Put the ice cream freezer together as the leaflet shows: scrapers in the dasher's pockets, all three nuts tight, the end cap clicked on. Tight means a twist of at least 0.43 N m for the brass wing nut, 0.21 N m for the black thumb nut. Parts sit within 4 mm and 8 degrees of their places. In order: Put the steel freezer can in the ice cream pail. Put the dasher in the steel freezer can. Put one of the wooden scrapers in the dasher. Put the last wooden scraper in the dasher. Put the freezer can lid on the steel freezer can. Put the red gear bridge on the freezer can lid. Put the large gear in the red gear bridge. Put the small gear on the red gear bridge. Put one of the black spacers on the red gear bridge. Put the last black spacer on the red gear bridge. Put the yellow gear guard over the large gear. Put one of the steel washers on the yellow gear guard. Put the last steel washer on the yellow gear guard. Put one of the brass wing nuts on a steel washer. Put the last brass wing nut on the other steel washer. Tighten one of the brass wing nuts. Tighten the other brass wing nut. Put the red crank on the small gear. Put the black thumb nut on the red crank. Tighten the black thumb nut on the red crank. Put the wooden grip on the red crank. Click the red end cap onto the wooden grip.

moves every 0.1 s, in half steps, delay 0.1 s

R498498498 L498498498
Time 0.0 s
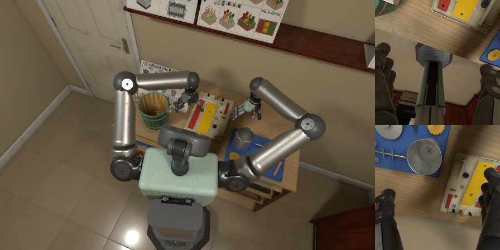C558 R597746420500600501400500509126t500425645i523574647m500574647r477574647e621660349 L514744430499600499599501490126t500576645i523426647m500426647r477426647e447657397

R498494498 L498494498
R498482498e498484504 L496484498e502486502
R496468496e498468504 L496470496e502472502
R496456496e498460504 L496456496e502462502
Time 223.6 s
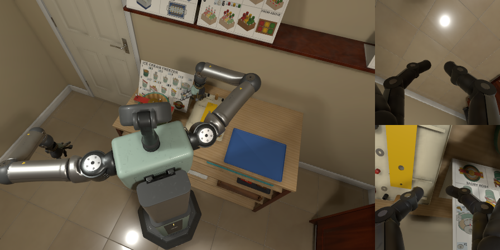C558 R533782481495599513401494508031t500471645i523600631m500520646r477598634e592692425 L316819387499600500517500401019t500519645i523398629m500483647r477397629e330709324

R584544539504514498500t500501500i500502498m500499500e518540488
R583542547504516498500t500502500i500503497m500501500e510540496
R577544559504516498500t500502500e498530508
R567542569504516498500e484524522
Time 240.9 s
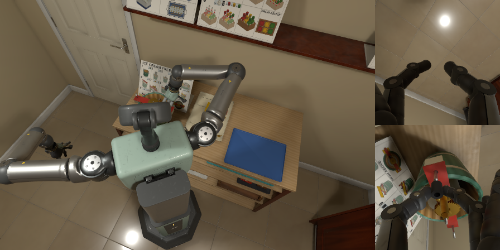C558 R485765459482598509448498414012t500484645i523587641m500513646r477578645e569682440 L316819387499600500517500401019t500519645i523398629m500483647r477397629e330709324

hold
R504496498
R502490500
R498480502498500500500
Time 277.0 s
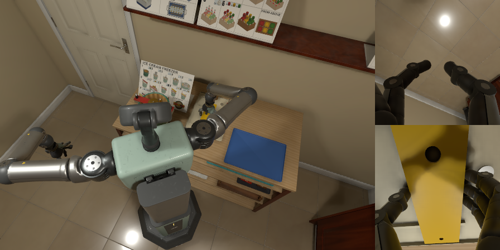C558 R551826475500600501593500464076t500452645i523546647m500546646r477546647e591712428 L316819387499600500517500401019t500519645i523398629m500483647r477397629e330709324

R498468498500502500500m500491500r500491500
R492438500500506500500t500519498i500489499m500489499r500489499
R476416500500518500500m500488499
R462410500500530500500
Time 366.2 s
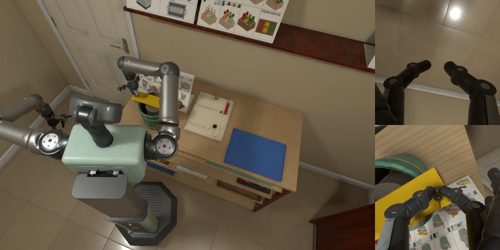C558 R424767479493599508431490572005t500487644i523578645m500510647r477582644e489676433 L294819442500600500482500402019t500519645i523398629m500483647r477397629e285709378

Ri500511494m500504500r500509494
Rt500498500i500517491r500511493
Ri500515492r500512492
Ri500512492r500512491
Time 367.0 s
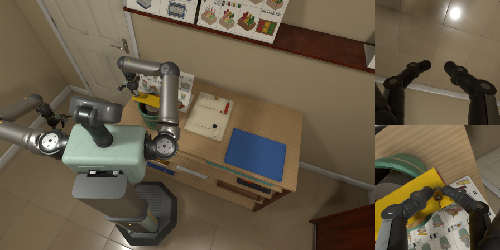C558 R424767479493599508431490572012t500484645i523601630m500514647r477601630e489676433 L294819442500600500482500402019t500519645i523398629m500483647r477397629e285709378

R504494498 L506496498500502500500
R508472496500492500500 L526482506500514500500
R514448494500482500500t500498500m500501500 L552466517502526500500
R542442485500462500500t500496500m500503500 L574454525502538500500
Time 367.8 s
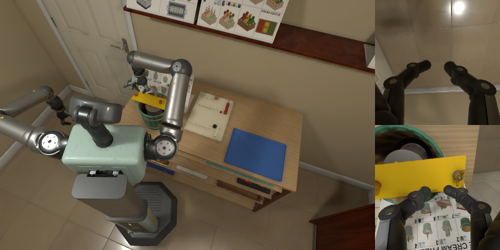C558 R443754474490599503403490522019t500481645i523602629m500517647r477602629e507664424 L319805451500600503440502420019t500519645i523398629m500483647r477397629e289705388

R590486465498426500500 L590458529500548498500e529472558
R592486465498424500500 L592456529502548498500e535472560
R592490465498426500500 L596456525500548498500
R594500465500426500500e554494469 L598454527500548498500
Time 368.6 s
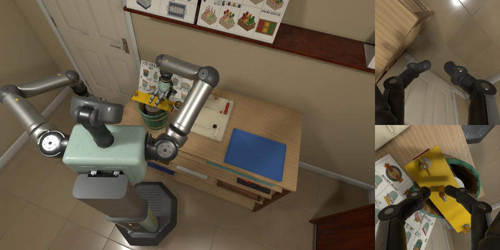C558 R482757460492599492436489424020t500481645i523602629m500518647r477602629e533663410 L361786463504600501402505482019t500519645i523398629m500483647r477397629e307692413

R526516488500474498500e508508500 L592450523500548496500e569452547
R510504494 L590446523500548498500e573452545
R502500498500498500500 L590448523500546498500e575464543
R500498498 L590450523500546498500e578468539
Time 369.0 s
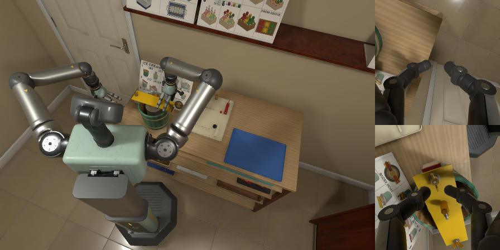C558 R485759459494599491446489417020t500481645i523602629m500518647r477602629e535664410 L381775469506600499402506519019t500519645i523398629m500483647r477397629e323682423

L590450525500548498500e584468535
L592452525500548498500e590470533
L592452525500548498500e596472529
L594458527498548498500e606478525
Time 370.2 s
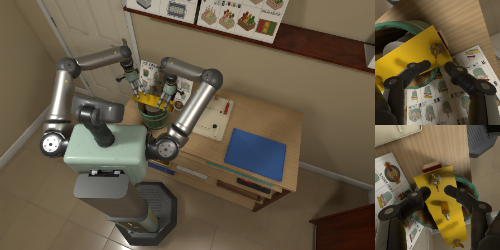C558 R485759459494599491445489417020t500481645i523602629m500518647r477602629e535664410 L426760484506599491445510583019t500519645i523398629m500483647r477397629e373673433

hold
hold
L500498496
L498498494
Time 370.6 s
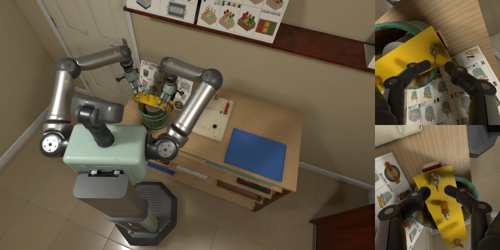C558 R485759459494599491445489417020t500481645i523602629m500518647r477602629e535664410 L427760484506599491445510583019t500519645i523398629m500483647r477397629e373673433

R496498498
hold
hold
hold
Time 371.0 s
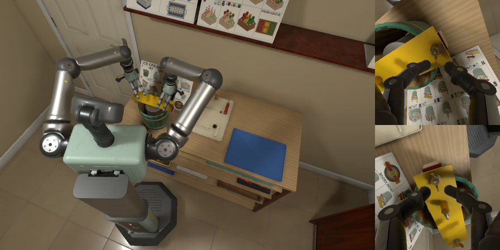C558 R485759459494599491445489417020t500481645i523602629m500518647r477602629e534664410 L426760483506599491445510583019t500519645i523398629m500483647r477397629e373672433

R498514498 L498514486
R498530496 L498530476
R498534496e502528516 L498538482
R498530498502506500500e508536516 L498536492500508500500
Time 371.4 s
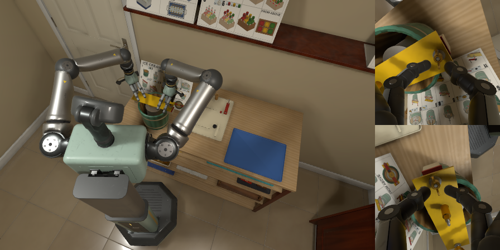C558 R485765459494599491445489417020t500481645i523602629m500518647r477602629e535667411 L427766480505599492445510583019t500519645i523398629m500483647r477397629e370675434

R498518498502540500500 L498520498500546500500
R500504496500574498500 L500504498500588500500
R500498494500590498500 L502496496500608500500
R498498494500592500500 L500496494502610500500
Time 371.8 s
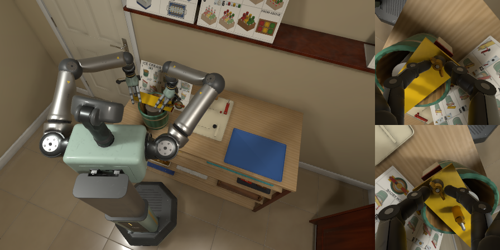C558 R485767459491599495414490450020t500481645i523602629m500518647r477602629e540674411 L427768481500599489497511599019t500519645i523398629m500483647r477397629e377673433

R498498496500596500500e520518492 L498498496502612500500
R498498498500594498500e510504492 L498500496500610500500e534494492
R496498498502592498500 L498500496500610500500e522506500
R496498498502592500500 L498500496500608500500e512504500
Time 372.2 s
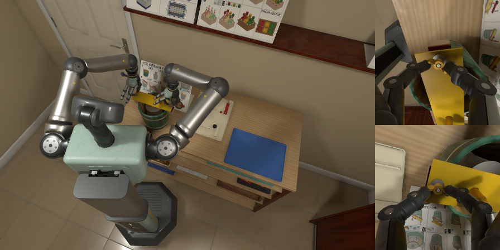C558 R485767459490599502402490520020t500480645i523602629m500518647r477602629e544676409 L426768481493599493573510568020t500520645i523398629m500482647r477397629e383670431

R498498498500594500500 L498498494502610502500e508500500
R498498498500582500500 L500498496502596502500
R498496498500508500500 L498498496500518500500
R498494498500428500500e492488502 L498494496500432498500
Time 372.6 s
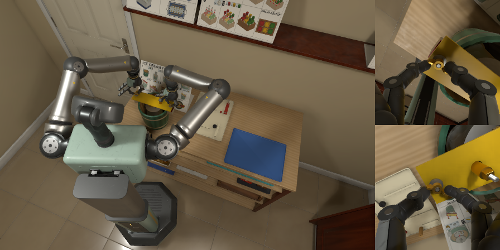C558 R485767459492599507424489564020t500480645i523602629m500518647r477602629e545678408 L426768481489599499598511516020t500520645i523398629m500482647r477397629e383668430

R498490498500394500500 L498490498500394498500
R498484500500388500500 L494486498500386500500
R496482498500388500500e476476508 L494484496498388500500e490518510
R496482498500388502500e472478512 L496484496498390498500e486510506
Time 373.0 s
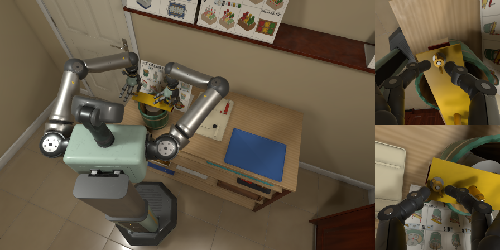C558 R485765460490599498402490481020t500480645i523602629m500518647r477602629e542673409 L427766481494599491550511586020t500520645i523398629m500482647r477397629e380674433

R498484496500390502500 L496484496500390498500e480506506
R498488496500394500500 L496490496500394500500e474510506
R496492498500392500500 L498494496500392500500e468520510
R496496498500390500500 L496498498500390500500
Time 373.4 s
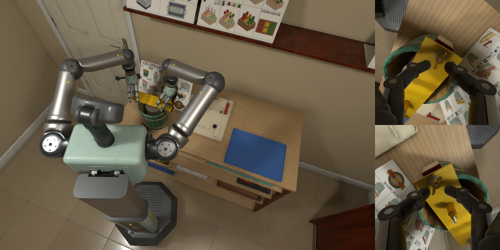C558 R485762459494599491448490415020t500480645i523602629m500518647r477602629e536668411 L427763480503599490471510595020t500520645i523398629m500482647r477397629e373676434

R496498500500390500500 L496498498500390498500
R498498498500394500500 L496498496500394498500e466512504
R498498496500396500500 L496500496498396500500
R498500494500392500500e474488510 L498498494500392500500
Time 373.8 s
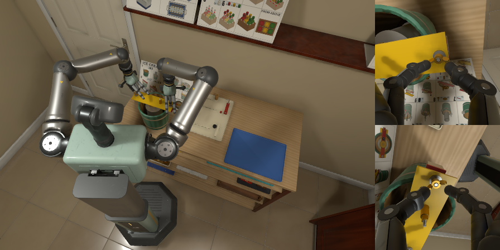C558 R485762460503599490527490404020t500480645i523602629m500518647r477602629e529663413 L426763481509599495410510543020t500520645i523398629m500482647r477397629e364679436

R498506496500392500500 L500506496500390498500e476518504
R498512498500394500500e484496508 L500512498500392498500e486510502
R498516498500394502500e498512510 L498516498500394500500e494512502
R498520498500392502500e502512508 L498520496500394498500e500510502
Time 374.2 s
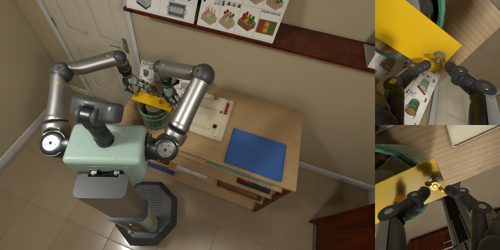C558 R485765459509599495589490455020t500480645i523602629m500518647r477602629e526662414 L426766481509599504408510463020t500520645i523398629m500482647r477397629e360682436

R500516496500444500500e504516510 L500518496500446498500e502506500
R500506496500532498500e504522512 L500506498500532500500e506494498
R500500498502594500500 L498500498500592500500
R500498498500612500500 L498498498500610500500
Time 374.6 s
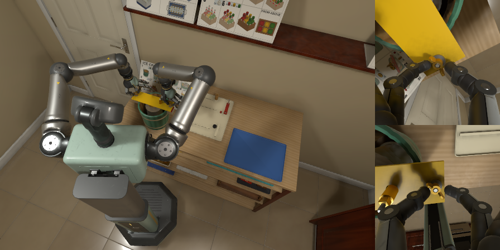C558 R485767459509599495585490448020t500480645i523602629m500518647r477602629e528666416 L427769481510599503405510471020t500520645i523398629m500482647r477397629e360681436

R498498498500612498500 L498498498500612500500e528478496
R500498498500610498500t500501500 L500498498500612500500
R502498498500610500500e520524500 L500496496502610500500
R502500498500614500500 L500498496502612500500m500500499
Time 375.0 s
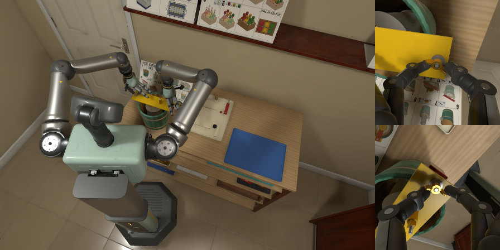C558 R485767459501599490516490402020t500480645i523602629m500518647r477602629e533672416 L426768481509599494416511553020t500520645i523398629m500482647r477397629e366676435

R502498498500612498500e520510492 L500498496500612502500e556474489
R502498496500612498500e520504488 L500498496502612502500m500500499
R500498496500612498500 L500498496502612500500
R500498494500614498500 L498498496500614500500
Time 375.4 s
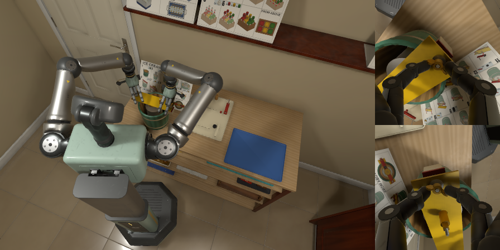C558 R485767460494599491445489417020t500481645i523602629m500518647r477602629e537673414 L427769481502599490474510596020t500520645i523398629m500482646r477397629e374671432

R500498496502612498500e528522488 L498498496500614500500
R500500496502612500500 L500498496502612500500e532502496
R498498496500612500500 L498498496502612500500m500500501e514524510
R498498496500610498500 L498498496500610500500t500498500e508524510
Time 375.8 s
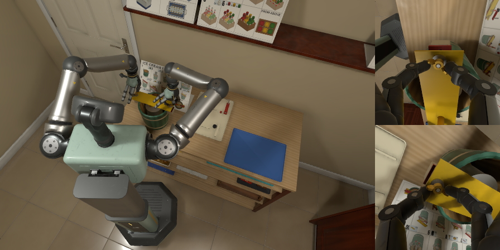C558 R485767460489599500401489498020t500481645i523602629m500519647r477602629e545679410 L427769481493599492564510576021t500520645i523398629m500482646r477397629e383669430

R496498496500612498500t500501501e504494494 L498498496500610502500e508510504
R496498496500612500500m500498499e498488496 L498498496502612502500e504500500
R498498498502588500500 L498498494500588500500t500498499
R498498498502542500500 L496498494500542500500t500498499m500501499
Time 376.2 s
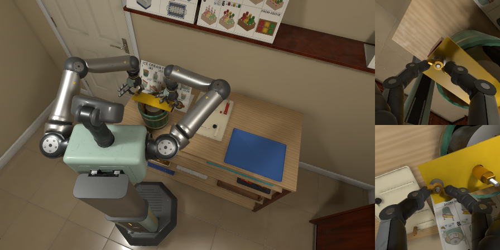C558 R485767459492599507428489568020t500481646i523602629m500518647r477602629e546679409 L427768481489599499599511509021t500520645i523398629m500482647r477397629e383668430

R498498498500510500500
Rt500500499 L498500498
hold
Lt500498499
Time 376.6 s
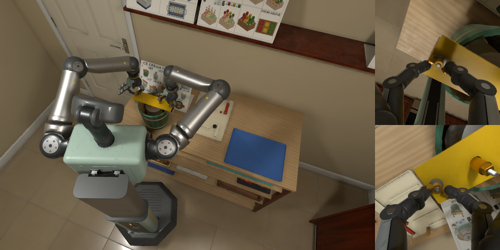C558 R485767459493599508431489571019t500481645i523602629m500518646r477602629e546679409 L427769481489599500599511505019t500519645i523398629m500483646r477397629e383668430

Lt500498499
hold
L494498498
Rm500499500
R498498498
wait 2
R498496498500454500500 L498496496500454500500
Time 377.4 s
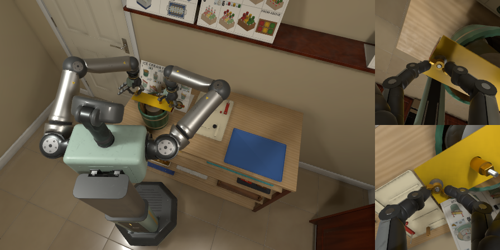C558 R485767460493599508431489571019t500481645i523602629m500518647r477602629e546679409 L426769481489599500599511505019t500520645i523398629m500483646r477397629e383668430

R498494498500406500500e492490502 L498494496500406498500
R498488500500388500500 L496490498500388498500t500498500
R496484500500388500500 L494486498498388500500t500500501
R496482498500388502500m500501500e476476510 L496482498498388500500t500501501e494514508
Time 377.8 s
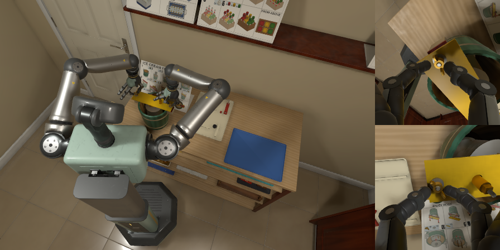C558 R485766460490599502401490512019t500481645i523602629m500517646r477602629e544676409 L426767481492599493574510566018t500518644i523398629m500483646r477397629e380674433

R498482496500390502500e470470510 L498482496500390500500e488500502
R498484496500388500500e466472514 L496484494500388500500t500501500e478506504
R496488496500386500500e460474519 L496490494500386498500e468520510
R496492500500390500500e460474517 L496496498500390498500e466518510
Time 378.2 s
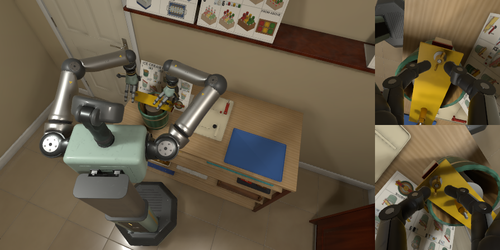C558 R485763459492599493425490434019t500481645i523602629m500518647r477602629e538670411 L426764480500599490500510599019t500519645i523398629m500483646r477397629e374675434

R496496500500392500500e460474517 L496498500498392500500
R498498498500392500500 L496498498498392500500
R498498496500388500500 L498500496500388498500e460524509
R498500496500394500500 L498500494500394498500
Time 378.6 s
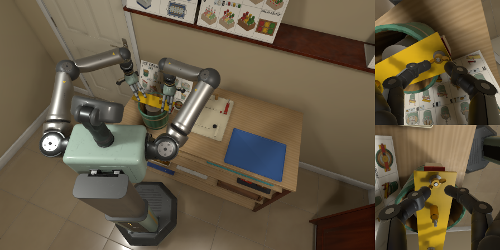C558 R485762460500599490499490401019t500481645i523602629m500518647r477602629e530664413 L426764481507599493426510566019t500519645i523398629m500483646r477397629e365679436

R498500496500398500500 L498498494500398500500e478510502
R498504496500398500500e480494510 L498504496500398500500
R498510498500396502500 L498510498500394500500e486512502
R498518498500394502500e498514510 L498518498500394498500e492510502
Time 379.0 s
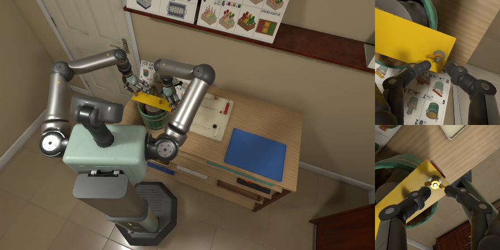C558 R485763459508599493570490430019t500481645i523602629m500518647r477602629e526661414 L426764481510599501401510493019t500519645i523398629m500483646r477397629e360682436

R500520496500392500500 L498520498500392498500e498508502
R500516496500442500500 L500516496500442498500
R498506498500532500500 L500506496500532500500
R498500498500592500500 L498500496500592500500
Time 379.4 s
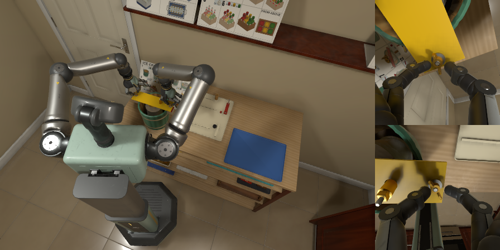C558 R485767459510599497596490475019t500481645i523602629m500518647r477602629e527664415 L426768481509599506417510445019t500519645i523398629m500483646r477397629e359683436

R500498498500612498500 L498500498500612500500e518480496
R500498498500612498500e510520508 L498498500500612500500
R500498498502612498500 L500498498502612500500
R502500498500612498500e520522500 L500498496502612500500
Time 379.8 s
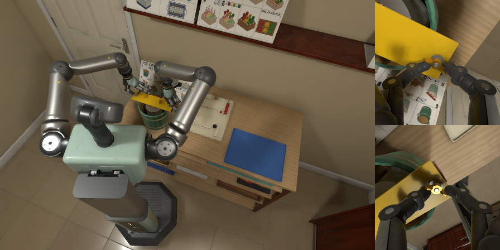C558 R485767459506599491555489417020t500481645i523602629m500518647r477602629e529667416 L426769481510599498401511514020t500519645i523398629m500482646r477397629e362679435

R502500496500612500500 L500498494500612502500m500500501
R502498496500614500500 L500498496500614502500e558472487
R502498496500614498500 L500498496502614500500
R502498496500610498500t500499500e526524492 L498498496502610500500
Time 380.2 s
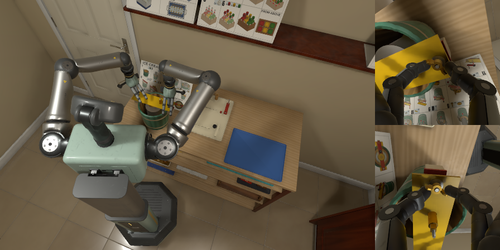C558 R485767460496599490463489408020t500481645i523602629m500518647r477602629e537674414 L426769481505599490455511589020t500520645i523398629m500482647r477397629e374671433

R500498496502610498500 L498498496500610500500
R498500496500610498500 L498498496500610500500m500501500e548488487
R498500496500612500500m500499500 L498498496502612500500e532504498
R498498496502612500500e516502486 L498498496502612500500m500501499e516520506
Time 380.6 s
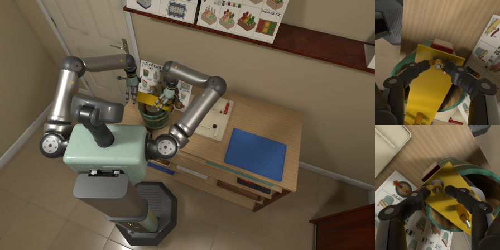C558 R485767460490599496406490467020t500480645i523602629m500518647r477602629e544679411 L426769481496599490537511592021t500520645i523398629m500482647r477397629e382668430

R498498496500612498500e508494488 L496498496502612500500e508520510
R498498496500614498500 L496498496502614500500t500498500e508508504
R498498498502612500500 L498498496500612502500e506498498
R498498498502562500500t500501500 L498498496500562502500t500497499
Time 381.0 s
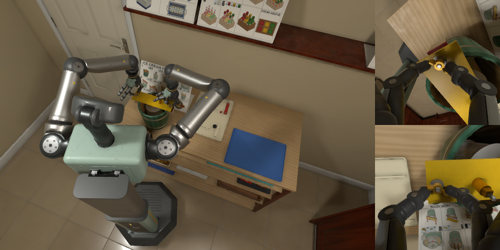C558 R485768459491599505413490549021t500480645i523602629m500518647r477602629e546679409 L426769481491599496594510533021t500521645i523398629m500483646r477397629e383669430

R498496498500472500500 L498496496500470500500
R498492498498408500500m500499500e490488504 L496492498500408498500m500499500
R496486500498390500500e484480506 L496488498500390498500
R496482500500390502500e480478508 L494484498500390500500t500501500e494522510
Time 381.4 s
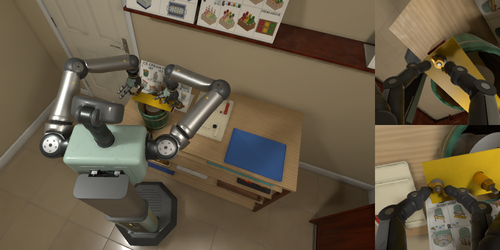C558 R485767459490599502403490523019t500481645i523602629m500518647r477602629e544677409 L426767481492599494581510557019t500519645i523398629m500483646r477397629e380673433

R496482498500388502500e476476510 L496484496498388500500t500501500e492508504
R498482496500388500500e470474514 L498484496500388500500e486506504
R498486496500392500500e466474516 L498486496500392500500e476516508
R496490498500392500500e462474516 L496492496500392498500e470514508
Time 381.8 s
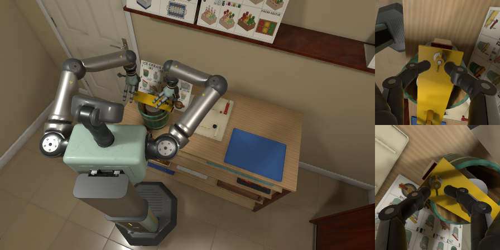C558 R485763459492599494419490443019t500481645i523602629m500517647r477602629e539671411 L426764481498599490510510599020t500519645i523398629m500482646r477397629e376675434

R496496498500394500500e462476516 L496498498500394498500e468514506
R496496498500394500500 L496498498498394498500
R498498498500390500500 L496498496498390498500
R498498498500390500500 L496498496500390500500e464526508
